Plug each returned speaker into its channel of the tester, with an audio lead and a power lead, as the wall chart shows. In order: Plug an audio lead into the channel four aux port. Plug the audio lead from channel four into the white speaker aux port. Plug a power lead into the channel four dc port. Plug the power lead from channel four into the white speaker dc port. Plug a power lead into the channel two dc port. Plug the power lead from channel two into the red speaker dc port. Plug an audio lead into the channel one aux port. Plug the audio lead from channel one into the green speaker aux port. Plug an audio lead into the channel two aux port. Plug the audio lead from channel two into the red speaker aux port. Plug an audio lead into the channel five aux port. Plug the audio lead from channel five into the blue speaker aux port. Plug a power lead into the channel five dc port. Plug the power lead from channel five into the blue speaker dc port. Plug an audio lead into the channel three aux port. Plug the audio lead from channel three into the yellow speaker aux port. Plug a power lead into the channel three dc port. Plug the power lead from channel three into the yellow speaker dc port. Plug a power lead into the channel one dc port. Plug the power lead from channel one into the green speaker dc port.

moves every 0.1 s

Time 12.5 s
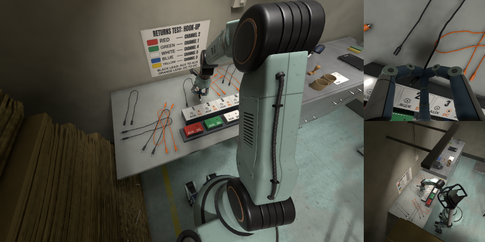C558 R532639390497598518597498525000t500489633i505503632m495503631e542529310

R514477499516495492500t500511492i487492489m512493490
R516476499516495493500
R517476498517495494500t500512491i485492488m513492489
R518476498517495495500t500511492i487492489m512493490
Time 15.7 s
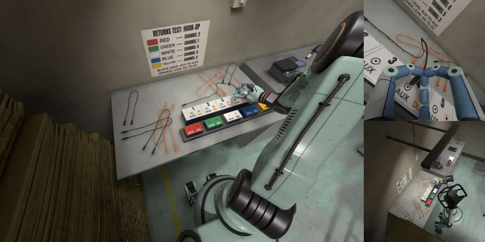C558 R585629385452542577582490556000t500489634i505503633m494503632e582530305

R500510500t500507495i492495494m507496495
R501508501i491495494
R501506502i491495493m509495494
R501505502t500508494i490494492m509495493
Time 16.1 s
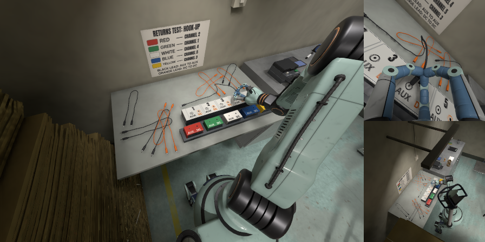C558 R586633385452542577582490556000t500489634i505503633m494503632e584533307

R500504501t500509493i489494491m510494492
R501502499499500500500t500507495i492496494m507496495
R502500496498500500500t500505497i494497497m505497497
R503499494498501500500
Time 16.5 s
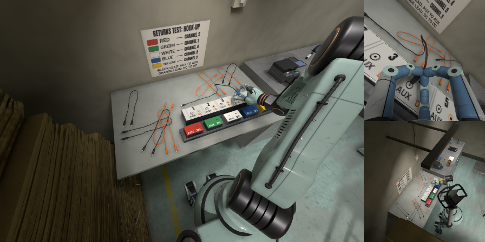C558 R586633385452543577582490556000t500489634i505503633m495503633e584533307

R503499494498501500500i494497496
R504499494498500500500
R504500494498500499500t500506496i494496496
R503500495i493496495m506496495
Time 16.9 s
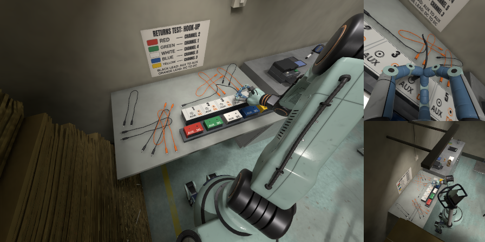C558 R588633382453545576582491556000t500489634i505503633m494503633e584531305

R502500495498500500500t500507495i492496494m507496495
Ri491495494
R501501499t500508494i491495493m508495494
Ri490494493m509495493
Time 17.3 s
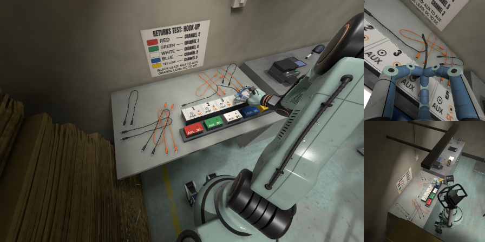C558 R588633381453546575582492556000t500489634i505503633m494503633e584531305

Rt500509494i489494492
Rt500510493i489494491m510494492
R500503500i488493490m511494491
R500505499t500511492m511493491
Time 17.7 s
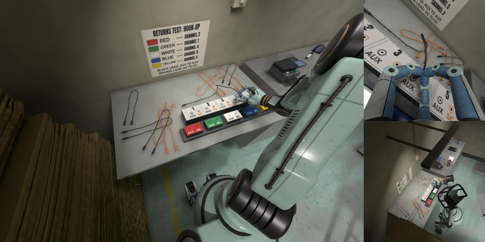C558 R588633381453546575582492556000t500489634i505503633m495503632e584531305

R501506499i487492489m512493490
R501507500t500511491i486492488m513492489
R500508500t500512491
R500510500i485491487m514491488
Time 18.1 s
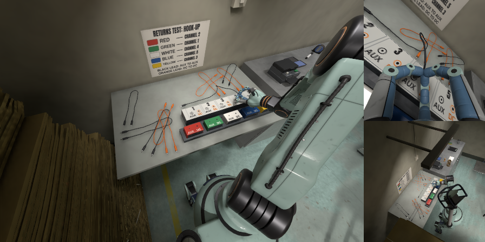C557 R589635381453545576582492556000t500490634i505503633m495504632e585532306

R500510500t500513490i484491486
R500511500m514490487
Rt500514489i483490485m515490486
hold
Rt500515489i482490484m516489485
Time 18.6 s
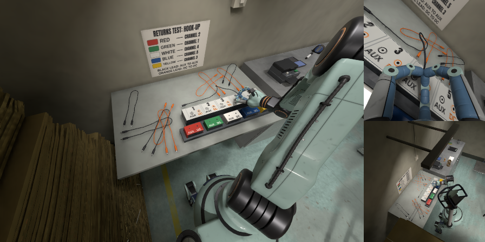C557 R589635381453545576582492556000t500490634i505503633m496504632e586532307

Rt500515488i481489483m517489484
Rt500516487i481489482
R501506499i480489482m518488483
R501502499t500517487i480488481m518488482
R502502498t500517486i479488480m519487481
R502502497t500518485i479488479m519487480
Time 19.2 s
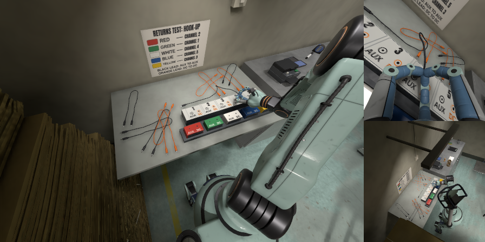C558 R589635381453546575582492556000t500490634i505503633m495504632e585532305

R502504497i478488478m520487479
R502506498t500519484i478487477m521487478
R502507498i477487477
R502509498t500520483i477487476m522486477
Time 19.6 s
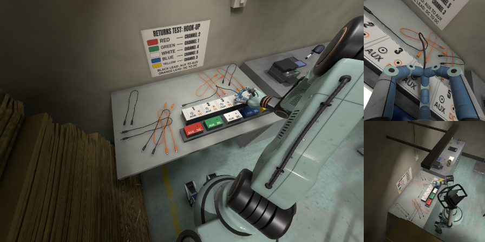C558 R589635381453545576582492556000t500490634i505503633m496504632e586532306

Ri476486475m522486476
Rt500520482i476486474m522485475
Rt500521481i475486473m523485474
hold
R502508498i474485472m524485473
R501505499t500522480i474485471m524484472
R500502501i474485470
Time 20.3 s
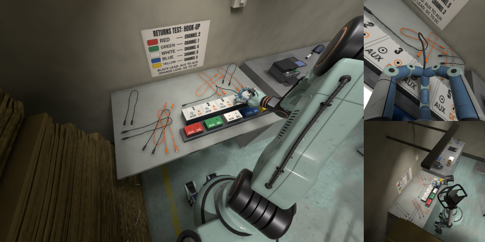C558 R589635381453546576582492556000t500490634i505503633m496504632e586532306

R499502502
R498502503
R499504502
R500506501
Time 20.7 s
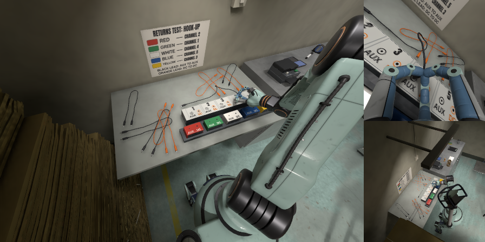C558 R588635382453546576582492556000t500490634i505503633m496504632e585532306

R500507500
R500509500
hold
hold
R500502501i474485471m524485472
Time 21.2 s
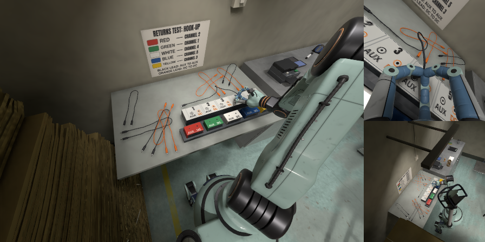C557 R588636382453546576582492556000t500490634i505503633m496504632e585533307

R500500501t500513486i483490481m515490482
Rt500496495i502502495m496501495
R500500500t500484500i517510500m482509500
Rt500482500i520512501m479511502
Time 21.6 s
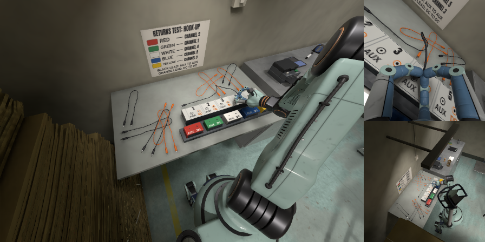C558 R588636382453546575582492556001t500488631i506503630m494504629e585532306

Rt500485502i518511503m484509504
Rt500494500i508505501
Rt500499500
R500499499
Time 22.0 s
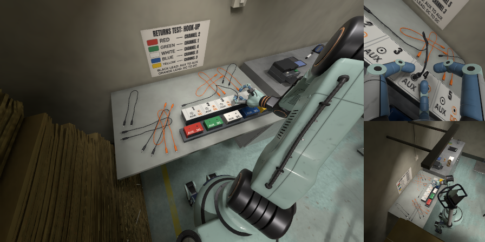C558 R588636381453546575582492556040t500471633i524514632m476513633e585532306

R503494496
R505488492
R506480488
R505474487500500499500
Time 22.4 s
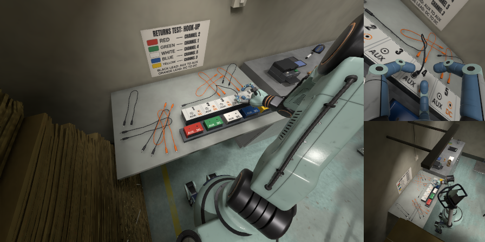C558 R590631378453546575583492556040t500472633i524514632m476514633e584529302

R502473490502500496500
R498474493503499492500
R496478496505499488500
R495483498506499485500
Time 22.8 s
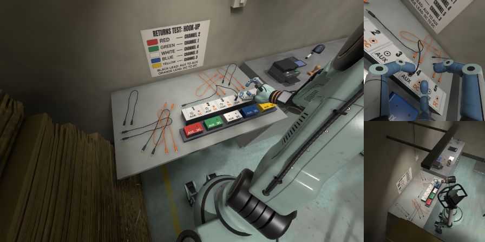C558 R590620375458548577581480556040t500472633i524514632m476514633e577520294

R494486500506498483500
R493486501506497483500
R491487501506497483500
R490488501506496483500
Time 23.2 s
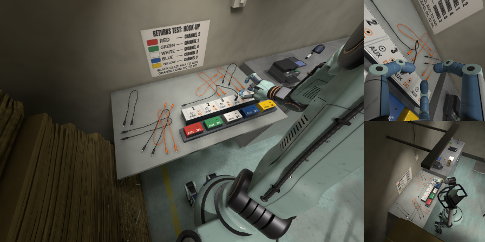C558 R588615375466550580572459556040t500472633i524514632m476514633e569515288

R488490501505495483500
R486491501504495483500
R485492501504495483500
R484493502504494483500
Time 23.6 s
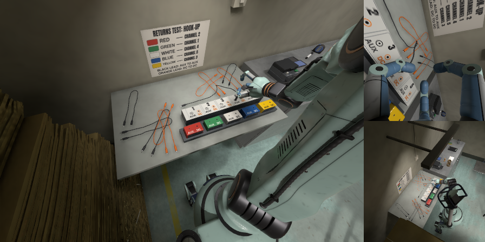C558 R582610375475552582552436557040t500472633i524514632m476514633e561511282

R484494502503494483500
R484494502503494483500
R483494501503493483500
R483496501502492484500
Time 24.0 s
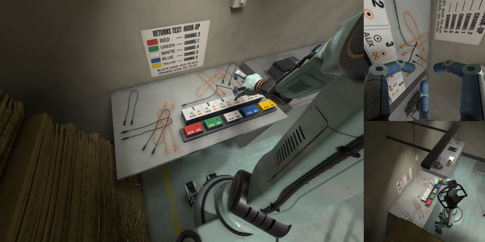C558 R576608376480554582532425557040t500472633i524514632m476514633e555509277

R483496502502492484500
R483496502502493484500
R482496502502492483500
R481497502501491483500
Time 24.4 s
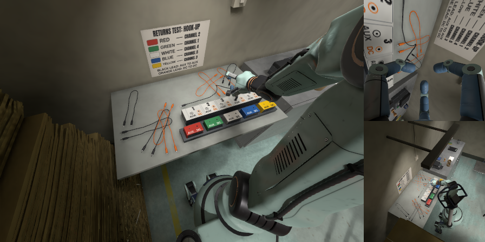C558 R567606377485556581501418557040t500472633i524514632m476514633e552508272

R482497502501491484500
R482497502501491485500
R481498502500491485500
R481498502500491484500
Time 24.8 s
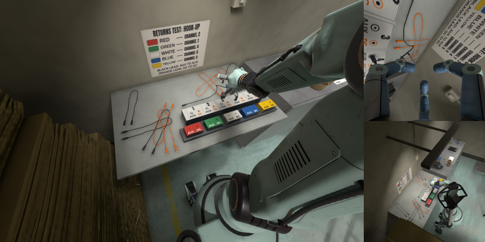C558 R559605378488559580474421555040t500472633i524514632m476514633e549507269

R481498502500491485500
R481499502499490485500
R481499502499490485500
R480500502499490485500
